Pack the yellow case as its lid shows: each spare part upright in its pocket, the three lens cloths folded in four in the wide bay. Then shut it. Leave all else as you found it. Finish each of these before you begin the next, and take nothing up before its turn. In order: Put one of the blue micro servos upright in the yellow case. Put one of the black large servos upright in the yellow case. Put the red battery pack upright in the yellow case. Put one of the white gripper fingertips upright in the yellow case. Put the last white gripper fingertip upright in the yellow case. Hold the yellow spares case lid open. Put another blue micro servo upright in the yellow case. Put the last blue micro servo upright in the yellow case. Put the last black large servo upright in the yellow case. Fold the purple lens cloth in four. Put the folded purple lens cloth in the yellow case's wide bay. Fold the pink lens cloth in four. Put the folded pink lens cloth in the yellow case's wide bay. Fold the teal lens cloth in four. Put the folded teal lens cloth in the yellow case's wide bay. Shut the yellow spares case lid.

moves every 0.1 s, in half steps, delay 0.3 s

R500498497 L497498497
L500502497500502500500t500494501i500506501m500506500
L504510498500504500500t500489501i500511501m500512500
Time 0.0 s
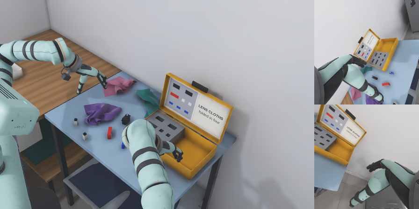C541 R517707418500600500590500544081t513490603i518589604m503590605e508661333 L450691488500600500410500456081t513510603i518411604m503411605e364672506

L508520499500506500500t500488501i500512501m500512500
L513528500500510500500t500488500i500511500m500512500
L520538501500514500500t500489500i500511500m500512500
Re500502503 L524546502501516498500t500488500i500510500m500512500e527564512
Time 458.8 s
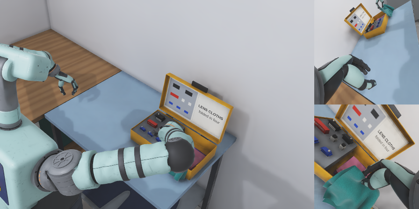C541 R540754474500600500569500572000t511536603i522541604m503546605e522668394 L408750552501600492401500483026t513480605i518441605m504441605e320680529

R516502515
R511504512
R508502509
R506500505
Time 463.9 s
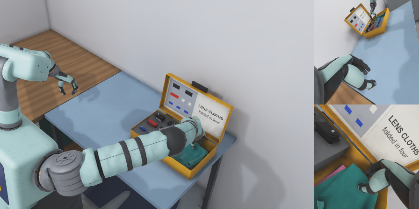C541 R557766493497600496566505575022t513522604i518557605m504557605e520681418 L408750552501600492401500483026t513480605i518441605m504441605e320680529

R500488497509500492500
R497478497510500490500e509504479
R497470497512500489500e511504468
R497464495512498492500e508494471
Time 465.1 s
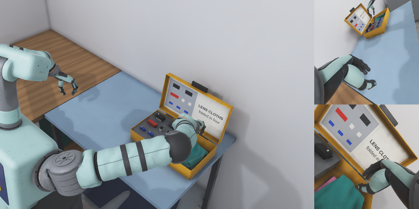C541 R555748493513598515564481574022t513522604i518557605m504557605e522673404 L408750552501600492401500483026t513480605i518441605m504441605e320680529

R493474496
R494480498501500498500
R495486496
hold
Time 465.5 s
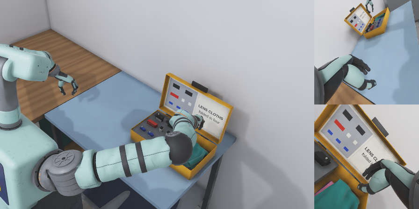C541 R553741492515597517563477574022t513522604i518557605m504557605e522671401 L408750552501600492401500483026t513480605i518441605m504441605e320680529

hold
hold
R499490502502498501500t500503500i500498500
R497482503503498503500t500510498i499494499m500497499
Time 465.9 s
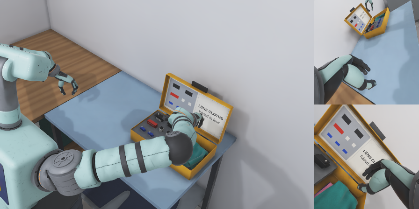C541 R552740492516597518563476574022t513522604i518557605m504557605e522670400 L408750552501600492401500483026t513480605i518441605m504441605e320680529

R495474503503498503500t500504500i500498500m500499500
R493468505505498504500t500509497i500494498m500496499
R492458509506498505500t500496501i500501501m500499501
R493450512506498508500i500502501e491472505
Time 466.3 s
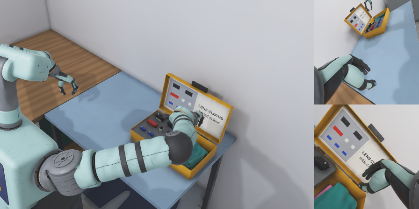C541 R552737493514597520563476574014t513528604i518553605m504555605e522669400 L408750552501600492401500483026t513480605i518441605m504441605e320680529

R493444515506498508500i500503501
R490438518508498509500
R492438522508498509500
R498440527506498508500
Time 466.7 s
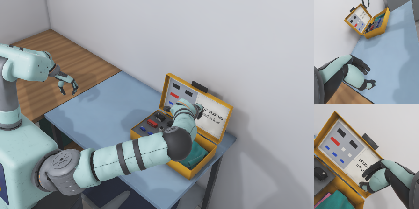C541 R550727497509597524563476574016t513525604i518554606m504554606e520663400 L408750552501600492401500483026t513480605i518441605m504441605e320680529

R503444534505496509500
R507448539505496509500
R509452543505498509500
R512456546504500508500
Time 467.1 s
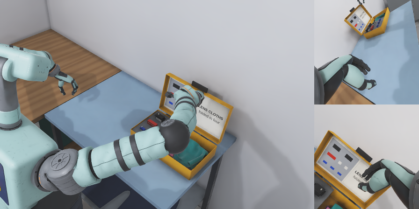C541 R550714503501596529563477574017t513524605i518554605m504554606e518659403 L408750552501600492401500483026t513480605i518441605m504441605e320680529

R518466548503500505500
R520476548505500504500
R523490545503500503500
R525500539
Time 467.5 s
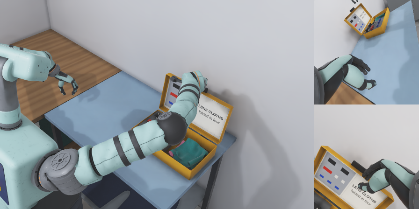C541 R553704516494595531564479574017t513524605i518554605m504554606e517662412 L408750552501600492401500483026t513480605i518441605m504441605e320680529

R523504532
R517504527501500498500
R513502519
R507502511
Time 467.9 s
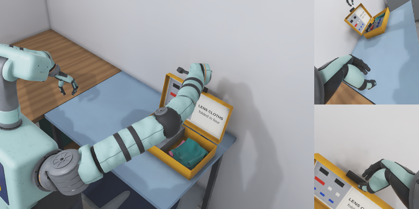C541 R558704525493594532563480575017t513524605i518554605m504554606e514669425 L408750552501600492401500483026t513480605i518441605m504441605e320680529

R503500503
hold
R498498496
hold
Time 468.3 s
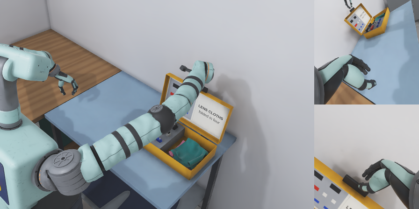C541 R560705527493594532563479575017t513524605i518554605m504554606e511673432 L408750552501600492401500483026t513480605i518441605m504441605e320680529

hold
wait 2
R498498493
hold
hold
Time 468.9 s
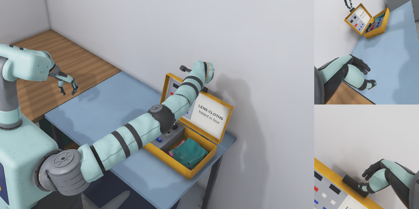C541 R560705528493594532563479574017t513524605i518554605m504554606e511673432 L408750552501600492401500483026t513480605i518441605m504441605e320680529

R497496495
hold
hold
R497502495
R498506493
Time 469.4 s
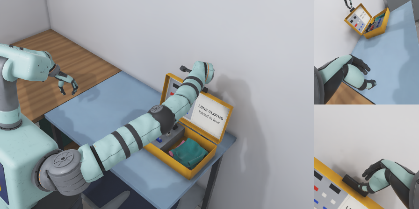C541 R560705527493594532563479574017t513524605i518554605m504554606e511673431 L408750552501600492401500483026t513480605i518441605m504441605e320680529

R496510492
R494512492
R496512492
R496514492
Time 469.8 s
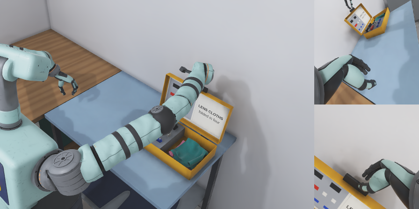C541 R559707527494594532563479575017t513524605i518554605m504554606e512673430 L408750552501600492401500483026t513480605i518441605m504441605e320680529

R495510493
R495506493
hold
R498498496
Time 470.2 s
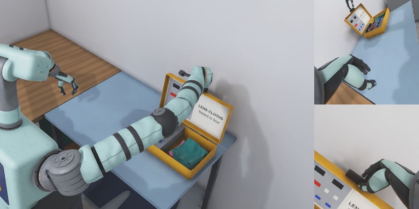C541 R559711526493594532563479574017t513524605i518554605m504554606e513674428 L408750552501600492401500483026t513480605i518441605m504441605e320680529

hold
Rt499500500
hold
hold
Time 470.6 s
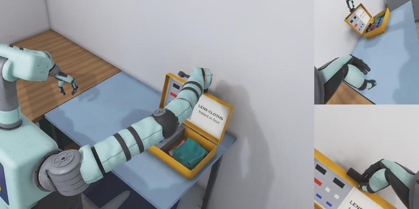C541 R558711526493594532563479574017t513525604i518554605m504554606e513674428 L408750552501600492401500483026t513480605i518441605m504441605e320680529

R495496493t499499500
R493496489
R492494488e501486496
R487494484t500499500e502480488
R485492480500502500500e505482481
R482492478
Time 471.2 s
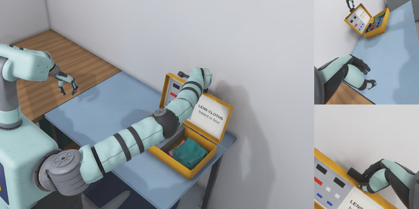C541 R558711525493594532563479574017t512525604i518555606m504554606e514672426 L408750552501600492401500483026t513480605i518441605m504441605e320680529

R480494474
R477496471
R474494471
R477496471i500499499
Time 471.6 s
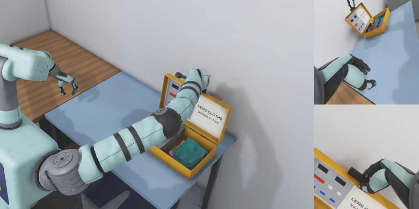C541 R555710522494594532564479574018t512524604i518555606m504554606e516666420 L408750552501600492401500483026t513480605i518441605m504441605e320680529

R477498471501498498500m500500499
R477500471503500497500
R476500470505500497500i500499500
R474500471507500495500
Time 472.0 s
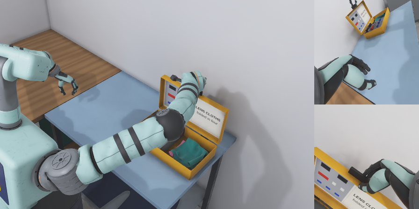C541 R550710516494594533564478574018t512524604i518555605m504554606e517661413 L408750552501600492401500483026t513480605i518441605m504441605e320680529

R474504471507500495500
R476506470507498495500e503494474
R477506471507498495500
R476508473507500495500
